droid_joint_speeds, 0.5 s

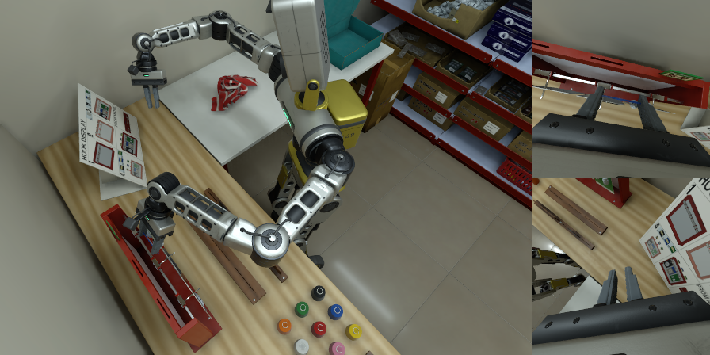R joints 107 58 -100 78 -58 78 -56, 523 -291 325, 14 48 -87, 96 -28 0, 15. L joints 95 38 -85 86 -115 89 70, 595 231 313, 45 20 -87, 40 -92 0, 59. Torso joints 475. Base. Camera 381 631 1147, -16 -51 -84, -96 29 1

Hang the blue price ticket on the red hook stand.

[0.00, 0.00, 0.00, 0.00, 0.00, 0.00, 0.00, 0.86, 0.08, -0.03, 0.05, -0.52, 0.06, -0.10, -0.49, 0.51, 0.000, 0.000, 0.000, 0.000]
